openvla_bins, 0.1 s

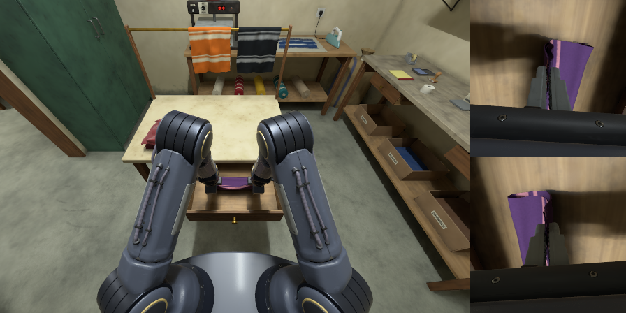R 101 142 860, 0 36 93, -1 93 -36, 3. L -101 143 857, 0 37 93, 0 -93 37, 3. Base. Head 0 50. Camera 1509, 0 -64 -77

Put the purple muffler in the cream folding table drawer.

128 137 130 121 128 128 0 128 138 131 121 128 128 0 128 128 128 128 128
